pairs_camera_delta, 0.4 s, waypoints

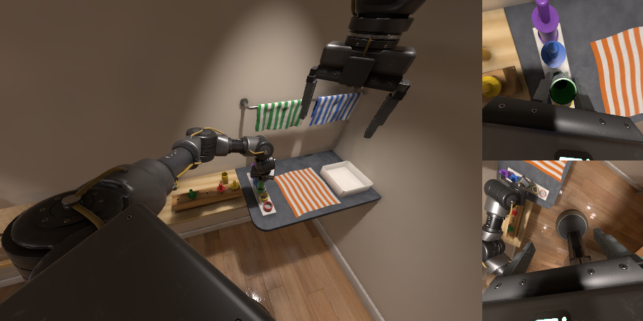R 183 -78 314, 0 72 69, 82 39 -41, 110. L 111 97 864, 6 41 91, 98 12 -12, 37. Base. Head 35 44. Camera 778, 0 -72 -69

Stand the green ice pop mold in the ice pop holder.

R: position x=+0 y=+0 z=+0 | L: position x=+0 y=+2 z=+2 rotation rx=-0.5 ry=+0.0 rz=+0.0 grip=-4 | base forward=+0 left=+0 turn_left=+0.0
